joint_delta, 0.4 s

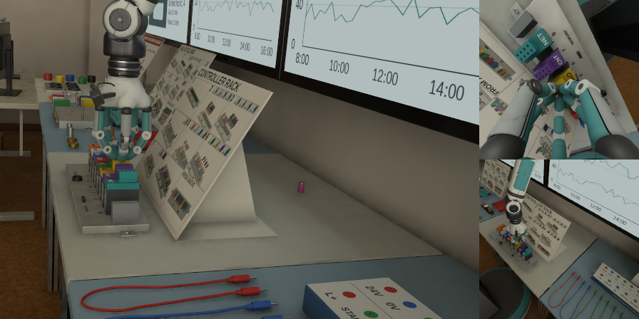R joints 23 72 132 0 -24 -115, 268 -88 887, 1 -1 -100, -3 100 -1, 14, tips 0 -15 146, 14 -4 145, 8 12 146, -9 12 147, -14 -4 145. Torso joints 984. Base. Camera 124 -1185 1160, 32 92 -24, 95 -31 9

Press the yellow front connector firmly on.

R501489508494506504501t500501500i501499502m500500500r500500500l500499502 T499 B500500500
